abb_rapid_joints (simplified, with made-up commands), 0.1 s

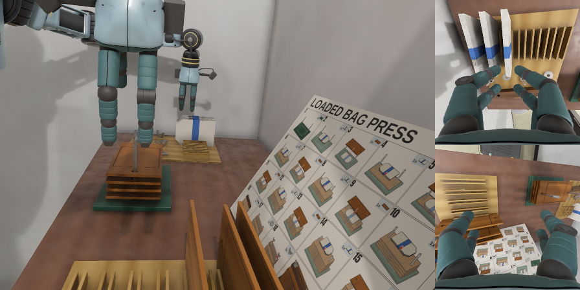R joints 94 69 -84 104 113 -88 -59, 449 -246 266, -4 37 -93, -10 92 37, 107, tips 19 -62 131, 19 61 131, -19 61 131, -19 -61 131. L joints 68 64 -65 75 -105 93 -84, 511 476 150, -1 9 -100, -4 -100 -9, 21, tips 19 19 131, 19 -18 131, -19 -19 131, -19 19 131. Torso joints 740. Base. Camera 517 -639 333, 10 96 -27, 99 -7 10
T_ROB_R: MoveAbsJ [94.0,68.9,-83.7,104.3,112.8,-87.9,-59.2], v10, fine, tool0;
T_ROB_R: g_MoveTo 106.7;
T_ROB_R: Set_thumb [18.7,-61.8,130.7];
T_ROB_R: Set_index [18.6,61.0,131.1];
T_ROB_R: Set_middle [-18.6,61.5,131.1];
T_ROB_R: Set_ring [-18.6,-61.1,131.4];
T_ROB_L: MoveAbsJ [67.9,64.5,-65.3,75.1,-105.4,93.0,-83.8], v10, fine, tool0;
T_ROB_L: g_MoveTo 20.6;
T_ROB_L: Set_thumb [18.7,18.5,131.2];
T_ROB_L: Set_index [18.6,-18.2,130.9];
T_ROB_L: Set_middle [-18.6,-19.1,131.5];
T_ROB_L: Set_ring [-18.6,18.6,131.2];
Set_torso [739.7];
Set_base [0.0,0.0,0.0];

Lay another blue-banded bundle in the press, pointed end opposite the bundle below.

T_ROB_R: g_MoveTo 107.2;
T_ROB_R: Set_thumb [18.7,-62.1,130.6];
T_ROB_R: Set_index [18.6,61.4,131.0];
T_ROB_R: Set_middle [-18.6,62.1,131.3];
T_ROB_R: Set_ring [-18.6,-61.5,131.3];
T_ROB_L: MoveAbsJ [66.8,63.6,-65.8,73.5,-106.3,91.3,-80.2], v80, fine, tool0;
T_ROB_L: g_MoveTo 20.7;
T_ROB_L: Set_thumb [18.7,18.3,131.4];
T_ROB_L: Set_index [18.6,-18.1,131.7];
T_ROB_L: Set_middle [-18.6,-19.0,131.5];
T_ROB_L: Set_ring [-18.6,18.1,131.5];
